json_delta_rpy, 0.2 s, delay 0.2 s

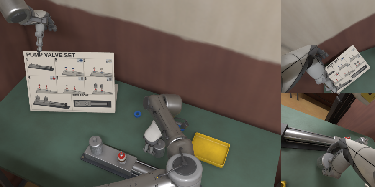R 531 -498 80, 16 -17 -97, -68 70 -23, 47, tips 14 20 134, 26 83 135, 7 84 135, -11 47 60. L 695 -45 480, 0 0 -100, -100 0 0, 104, tips 9 10 133, 25 -112 135, 6 -113 135, -11 -113 131. Camera -149 -529 1227, 64 10 -76, 15 -99 -1

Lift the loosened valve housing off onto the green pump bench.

{"right": {"position": {"x": -0.6, "y": 0.4, "z": -6.8}, "rotation": {"roll": 0.0, "pitch": 0.1, "yaw": -0.4}, "grip": 0.31}, "left": {"position": {"x": -0.3, "y": 0.1, "z": 0.2}}}
